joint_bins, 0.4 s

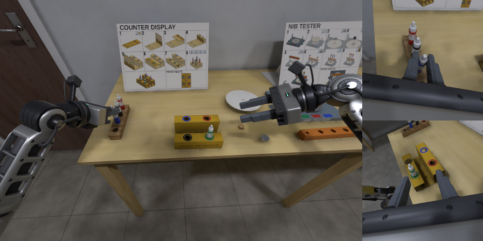R joints 25 51 -14 105 -75 73 -51, 450 -186 917, 22 85 -49, 97 -25 0, 50. L joints 12 35 -6 120 -143 67 5, 517 239 865, 77 -27 -57, -33 -94 0, 17. Torso joints 330. Base. Head 0 45. Camera 122 0 1206, 71 0 -70, 0 -100 0

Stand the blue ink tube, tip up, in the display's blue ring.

128 128 128 128 128 128 128 117 159 120 111 143 123 162 147 0 128 128 128 128 128 128
